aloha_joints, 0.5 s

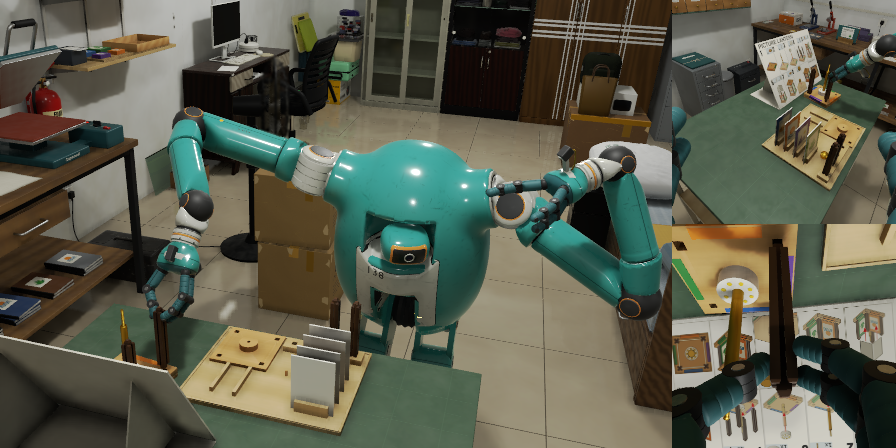R joints 107 109 -104 126 -121 41 150, 502 -403 158, 66 -1 -75, 2 100 1, 13, tips 0 -16 145, 12 14 147, -12 14 147. L joints 34 60 62 142 -60 89 -71, 279 247 414, 59 -75 -29, -78 -62 2, 126, tips 0 75 145, 12 -74 147, -12 -74 147. Torso joints 452. Base. Camera 1492 263 873, -88 -27 -40, -31 95 4
[0.600, 1.046, 1.090, 2.479, -1.055, 1.560, -1.246, 1.00, 0.000, 0.075, 0.145, 0.012, -0.074, 0.147, -0.012, -0.074, 0.147, 1.871, 1.894, -1.815, 2.199, -2.113, 0.720, 2.624, 0.10, 0.000, -0.016, 0.145, 0.012, 0.014, 0.147, -0.012, 0.014, 0.147, 0.452, 0.000, 0.000, 0.000]

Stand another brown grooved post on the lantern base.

[0.600, 1.046, 1.090, 2.479, -1.055, 1.560, -1.246, 1.00, 0.000, 0.075, 0.145, 0.012, -0.074, 0.147, -0.012, -0.074, 0.147, 1.842, 1.882, -1.825, 2.196, -2.165, 0.693, 2.658, 0.00, 0.000, -0.005, 0.141, 0.012, 0.006, 0.143, -0.012, 0.005, 0.143, 0.452, 0.000, 0.000, 0.000]
